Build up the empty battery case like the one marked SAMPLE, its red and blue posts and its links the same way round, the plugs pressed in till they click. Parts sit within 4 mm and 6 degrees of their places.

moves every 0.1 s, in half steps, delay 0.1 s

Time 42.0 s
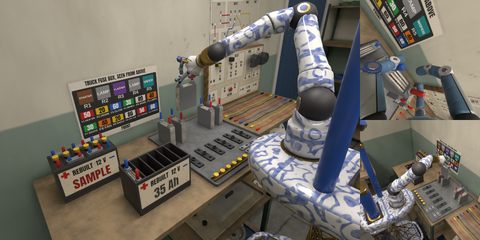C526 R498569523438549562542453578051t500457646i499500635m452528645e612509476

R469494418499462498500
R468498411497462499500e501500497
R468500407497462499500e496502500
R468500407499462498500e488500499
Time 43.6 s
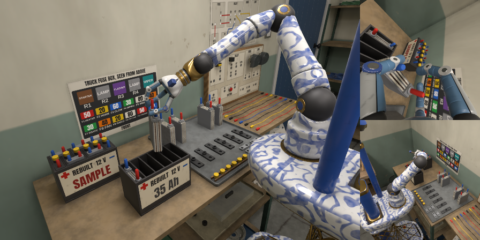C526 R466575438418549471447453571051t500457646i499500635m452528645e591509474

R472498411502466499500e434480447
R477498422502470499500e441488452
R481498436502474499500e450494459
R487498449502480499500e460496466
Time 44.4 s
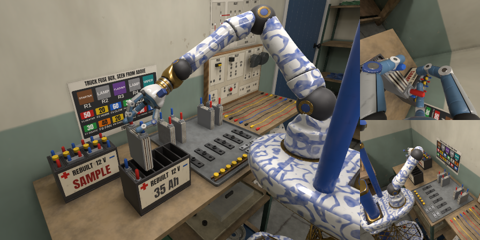C526 R457576411433549444426453547051t500457646i499500635m452528645e571509464

R503492497504498498500e497494488
Re499492487
hold
hold
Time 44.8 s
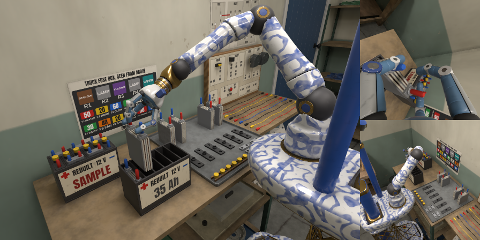C526 R457576410434549443425452546051t500457646i499500635m452528645e570509463

R504494500503500497500
hold
R504496500
R505500502
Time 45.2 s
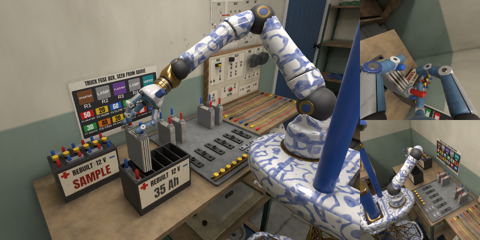C526 R457577410435550443424453546051t500457646i499500635m452528645e569509462

R505504502
R504508500504498498500
R504512500
R504514500
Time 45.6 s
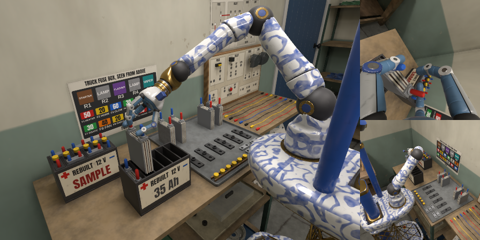C526 R457579410435550443424453545051t500457646i499500635m452528645e569510463

R505510502
R505506502m529478495
R504500500
R504496500
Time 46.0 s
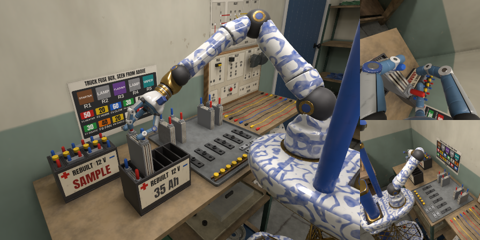C526 R457583410435550443424453545051t500457646i499500635m452528645e568512465

hold
hold
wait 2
R505494502503500501500
hold
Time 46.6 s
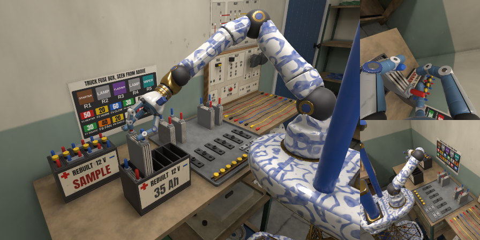C526 R457583410435550443424453545051t500457646i499500635m452528645e567513466

Rm528476495
hold
hold
R505518502
R505546502
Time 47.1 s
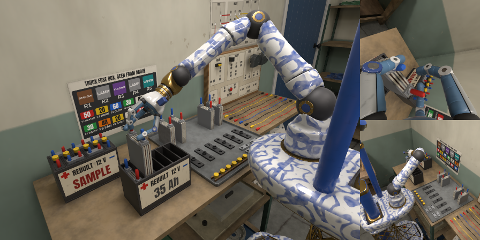C526 R458583410435550443424452545050t500457646i499500635m452528645e568513466

R502570504
R502580504
R503582503
R503580503
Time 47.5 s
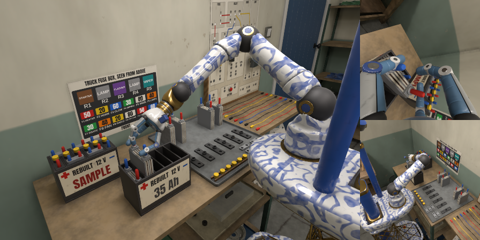C526 R458600410435550443424453545051t500457646i499500635m452528645e563526475

R503570503504500498500
R504556505
R504538505
R504522505
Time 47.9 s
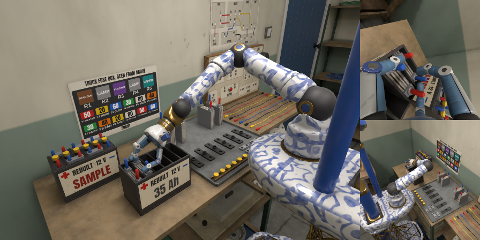C526 R458615410435550443424453544050t500457646i499500635m453528645e559542482

R504508505
hold
R503498505
Rm527474495
R502502504503500501500t500518496m522483498
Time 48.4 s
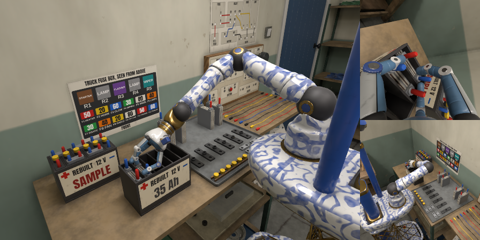C526 R458618410435550442424453545050t500458646i499500635m453529645e559546483

R502500504t500506499m507493501
R500496504t500499500m500500501
R500494504t500498500i501501500m499499500
R502492504t500499500i502501500m500499500
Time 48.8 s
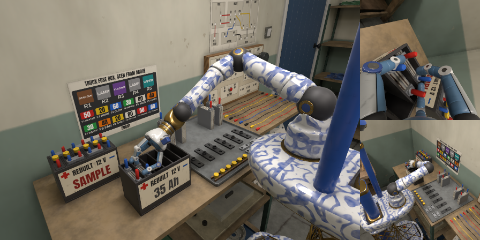C526 R458618410435549442424453545052t500457645i499500635m452531645e559547484

R502492504t500499500i503502501m500499500
R503490503t500497500i509505504m497501501
R503486503t500490501i524514509m491503501
R503486503t500483500i536521510m484506500
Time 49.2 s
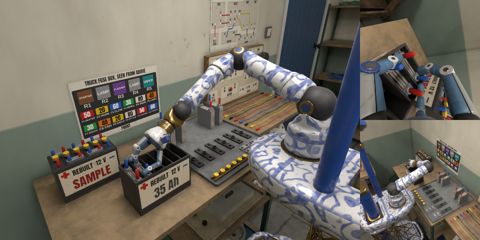C526 R458616410435550443424452545058t500452646i502502635m450532646e559545483

R501492502t500477500i542524509m483508500
Rt500487500i535520504m490505500
Rt500497500i523513501m498501500
Rt500505500m504498500
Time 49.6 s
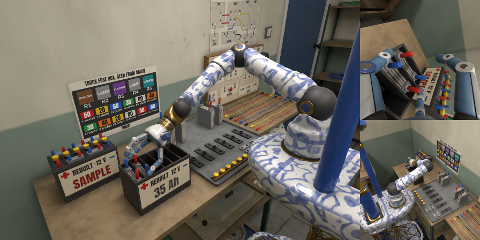C526 R458614411435550443424452544118t500430646i544526647m432539646e559542482

Rt500505500m505497500
Rm504497500
Rm504498500
R499500498m504498500
Rm504498500
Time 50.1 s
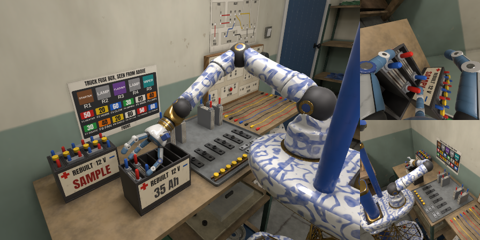C526 R458614410435550443424452544118t500435646i555532647m438536646e559542482

Rm504498500
Rm504498500
hold
R501484502t500493500i507504500m495502500
R502458504t500492500i508504500m494503500
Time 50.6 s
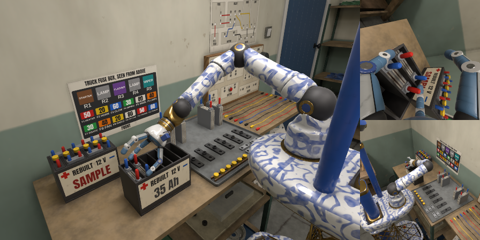C526 R458614410435550443424452544114t500435646i555532647m443533646e559542482

R507440519
R514438549
R521454574498502501500m499501500
R527476591e546464505
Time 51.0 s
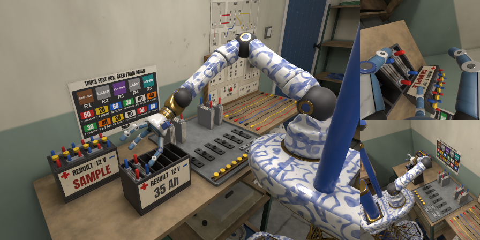C526 R459604415435551443424452544129t500427646i563536647m438536646e564530479

R528494599499500498500e541476508
R526498600499502498500e538488511
R527500602e535494515
R529500601e533496514
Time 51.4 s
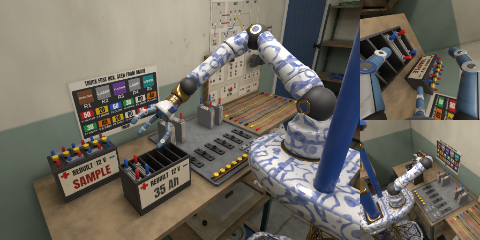C526 R465600436434550444425453546129t500427646i563536647m437536646e574525481

R529500601e528500513
R529500601497502499500e526504512
R528500599e522508514
R526500600
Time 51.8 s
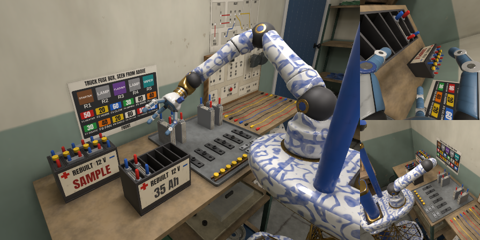C526 R472600458434550444425454547130t500427646i563536647m437536646e581525484

R526500600499502498500
R529498601
R530498598500502500500
R529500601
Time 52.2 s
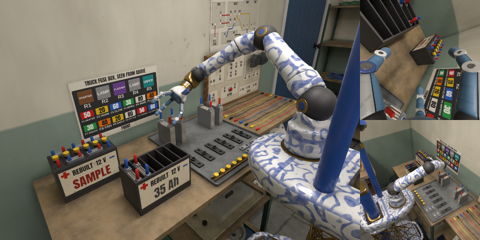C526 R478600480434550444425455548130t500427646i563536647m437536646e584528488

R528500599500502500500
R527500598499502498500
R527502598497502499500
R527510596
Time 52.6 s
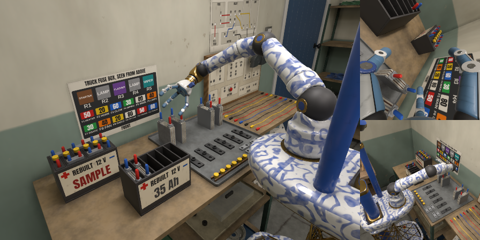C526 R485600502434551445425456550130t500427646i563536647m437536646e585535492

R521524579500502500500
R513542547
R504538518
hold
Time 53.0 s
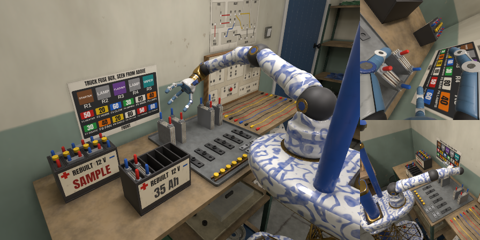C526 R490605518433550445425457551130t500427646i563536647m437536646e583547496

R498504501
hold
hold
R494514496
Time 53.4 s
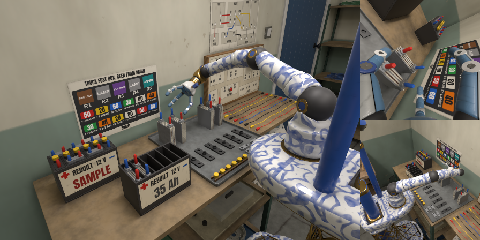C526 R489608519433550445426456551130t500427646i563536647m437536646e582549496

R490530493498500501500
R491538495
R495536498
R499534498
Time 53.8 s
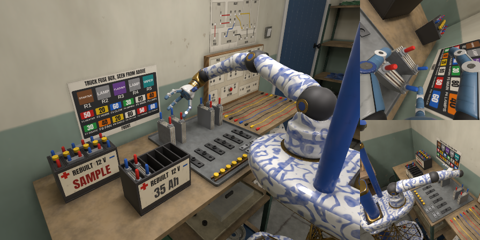C526 R488613518433550445426457551130t500427646i563536647m437536646e581553497

R500528500
R500518500
hold
hold
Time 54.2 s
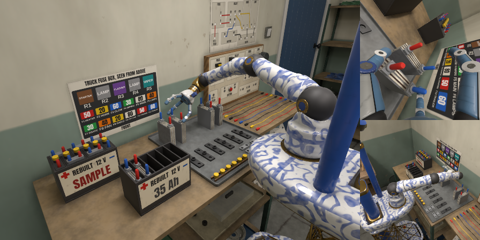C526 R488619518433550445426457551130t500427646i563536647m437536646e580557497

hold
Rt500507500i496498499m505497500
Rt500512500i491495499m510494500
Rt500512500i490495500m511494500
Rt500508500i489494500m511494500
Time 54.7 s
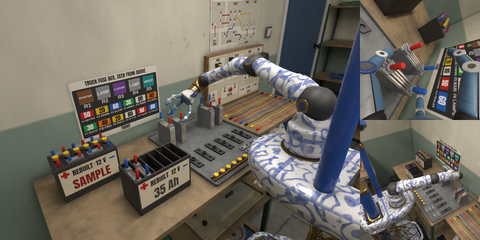C526 R488619518433550445426457551119t500433646i559534646m441534646e580557497

Rt500504500i489494500m500499500
Rt500503500i489494500m498500500
Rt500505500i489494500
Rt500507500i489494500m499500500
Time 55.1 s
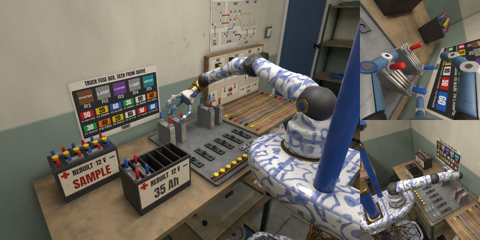C526 R488619518433550445426456551101t500441646i546527646m446532646e580557497

Rt500508500i490494500
Rt500508500i490494500
Rt500507500i490494500
Rt500498500i490494500
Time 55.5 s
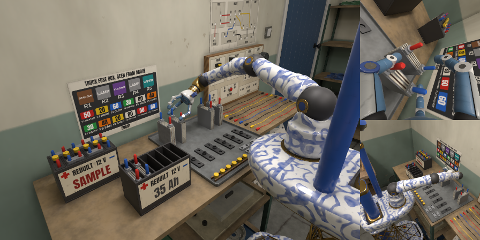C526 R488619518433550445426456551087t500450646i534520647m445532646e580557497

Ri490494500
Ri490494500
Rt500507500i496497498m508495501
Rt500518498i487492493m521487500
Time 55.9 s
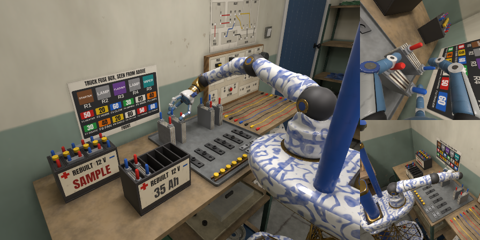C526 R488619518433550445426456551079t500448646i523513647m445532646e580557497

Rt500527495i479488487m533481496
Rt500526494i480488487m533479495
Ri488493492m528478495
Ri497499499m524475496
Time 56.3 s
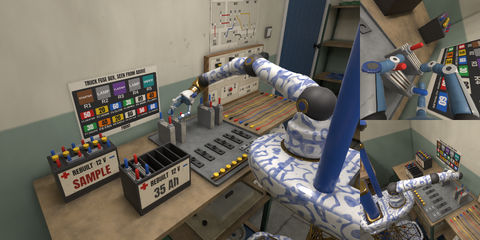C526 R488620518433550445426457551054t500456646i504502636m456533646e580557497

Ri502501503m523475496
Rm522474496
R501494502
R501492502i500500499m522474496
R501490502
R502488499
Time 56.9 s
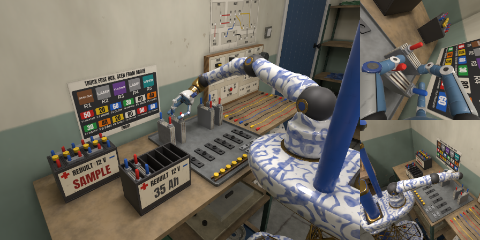C526 R487619518433549445426457551051t500457645i502501636m455531646e580557497

R502484499
R502480499i500500501m523474496
R502478499
R504478500
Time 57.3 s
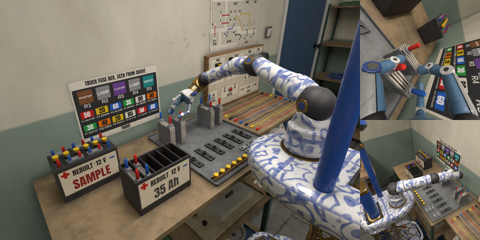C526 R487618518433549444426457551052t500456645i502501635m453529646e580556497

R505472502
R504472500
R504478498
hold
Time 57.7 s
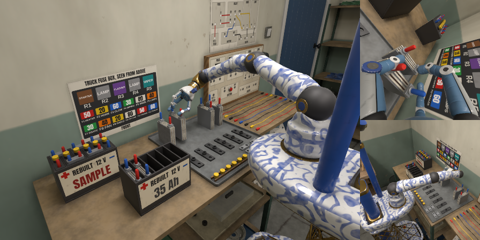C526 R488614518433549444426456551052t500456645i502501636m452529646e581554497

R503492501503500497500
hold
hold
R504490498
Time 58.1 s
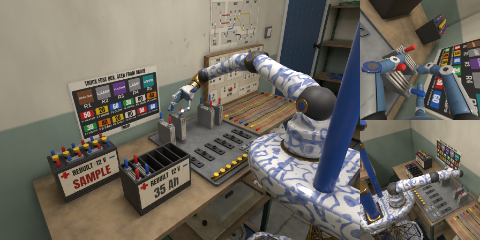C526 R488613518433550445426457551052t500456645i502501636m452528646e581553497

R506488495
R511482491
R515474484
R522464477504500500500
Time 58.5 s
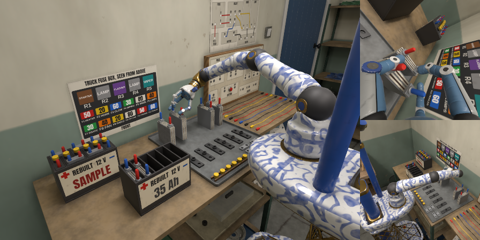C526 R489611517433550445426457551052t500456645i502501636m452528646e582551496

R530456469
R536446459504498498500
R539438451504498498500
R541434441504498500500
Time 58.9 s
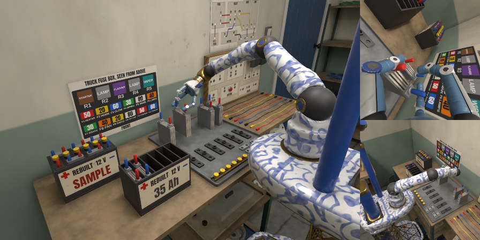C526 R495603509433550446426455551052t500456645i502501636m452528646e590538494

R539430436
R534432429503498501500
R525438425504498500500m526478496
R511446418
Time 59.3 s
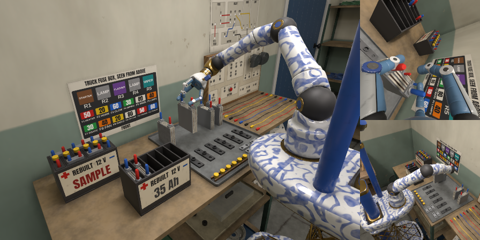C526 R502590495431550447427453550052t500456645i502501636m452528646e601521486

R496452414502496499500
R482462414
R470470410
R460478408502498499500
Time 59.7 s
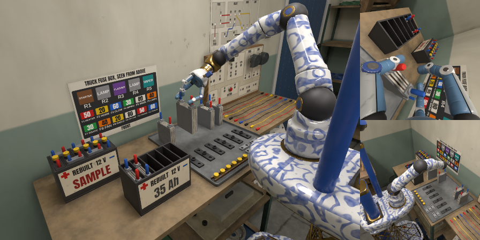C526 R499581477432550447427453549052t500456645i502501636m452528646e603509476

R455482408
R454486409502498499500
R452488410
R447488410502498499500
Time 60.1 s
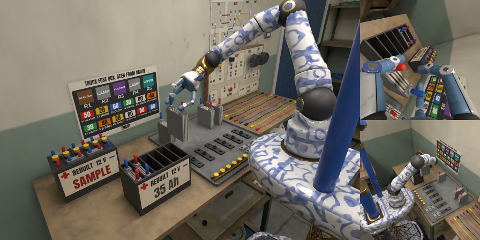C526 R489579456433550446426452548052t500456645i502501636m452528646e599505471

R447486410
R449486413
R452486414502498499500
R454488420
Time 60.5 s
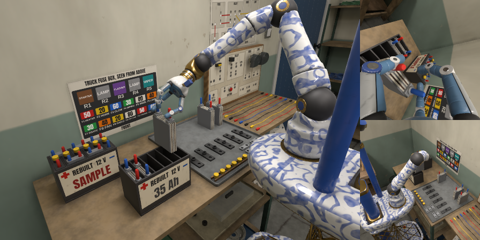C526 R477578437433550445426453547052t500456645i502501636m452528646e590505468

R458488429
R466488441
R473488451
R480490465
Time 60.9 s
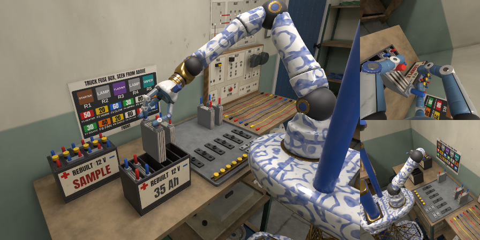C526 R468577422434550444425453546052t500456645i502501636m452528646e581506466

R487490477
R494492487
R499492494m527479496
R501492497502498499500
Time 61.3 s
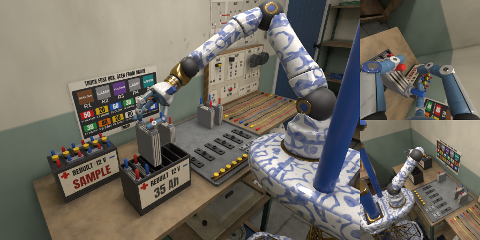C526 R465577417434550445425453547052t500456645i502501636m452528646e577506464

hold
hold
hold
hold
